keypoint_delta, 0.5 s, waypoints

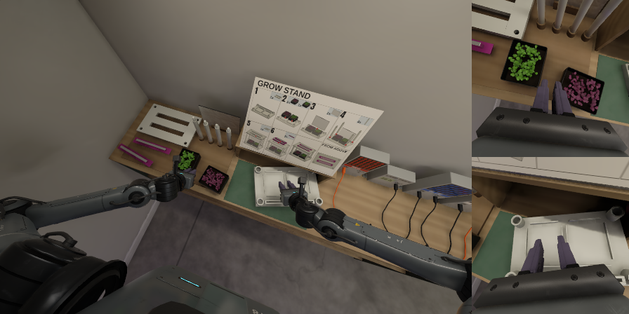R 223 749 156, -8 76 64, 99 0 12, 30. L -202 727 209, 15 84 52, 96 0 -27, 13. Base. Head 20 69. Camera 853, 0 93 36, 100 0 0

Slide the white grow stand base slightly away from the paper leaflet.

R524541486518487519518487508 L601540429536476511541476523 B500500500
